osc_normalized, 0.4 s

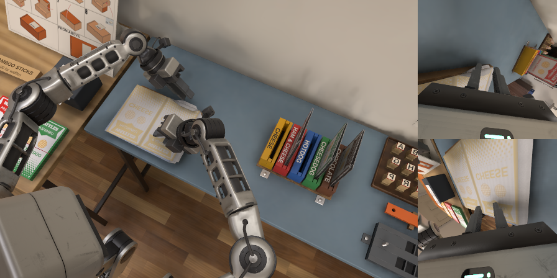R 474 123 53, -16 65 -75, 18 -72 -67, 26. L 617 162 54, 15 -65 -74, 18 -72 67, 26. Base. Camera 254 -224 906, 32 26 -91, 63 -77 0

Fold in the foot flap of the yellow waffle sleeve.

[-0.102, -0.089, 0.050, 0.034, 0.006, 0.000, 0.53, -0.173, 0.005, -0.025, 0.000, 0.000, 0.000, 0.53, 0.000, 0.000, 0.000]
